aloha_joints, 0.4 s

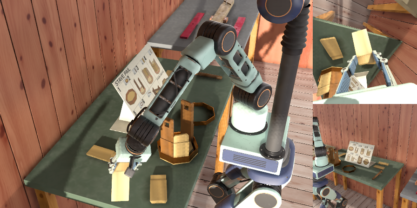R joints -61 32 6 92 -37 64 142, 374 411 971, 43 -24 -87, 79 56 24, 57. Torso joints 321. Base. Camera -91 1204 1856, 32 -76 -57, -93 -37 -3
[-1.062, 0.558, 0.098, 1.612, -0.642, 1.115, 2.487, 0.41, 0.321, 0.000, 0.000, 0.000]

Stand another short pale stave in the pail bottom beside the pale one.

[-1.298, 0.602, 0.134, 1.645, -0.845, 1.318, 2.501, 0.34, 0.320, 0.000, 0.000, 0.000]
